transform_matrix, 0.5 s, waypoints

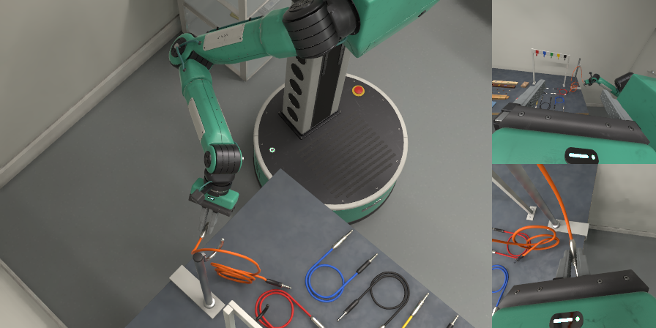R 216 -673 155, 29 -51 -81, -87 -50 0, 12. L 422 82 604, 1 -99 -13, -100 -1 3, 110. Camera 738 -921 1809, -33 24 -91, 60 80 -1
right matrix: 0.408 -0.865 0.292 0.216 -0.702 -0.501 -0.505 -0.673 0.584 0.001 -0.812 0.155; gripper: 0.012
left matrix: 0.032 -0.999 0.007 0.422 -0.134 -0.012 -0.991 0.082 0.990 0.031 -0.134 0.604; gripper: 0.110

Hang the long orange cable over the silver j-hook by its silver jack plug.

right matrix: 0.399 -0.865 0.305 0.226 -0.689 -0.502 -0.523 -0.673 0.605 -0.002 -0.796 0.103; gripper: 0.000
left matrix: 0.032 -0.999 0.007 0.422 -0.134 -0.012 -0.991 0.081 0.991 0.031 -0.134 0.604
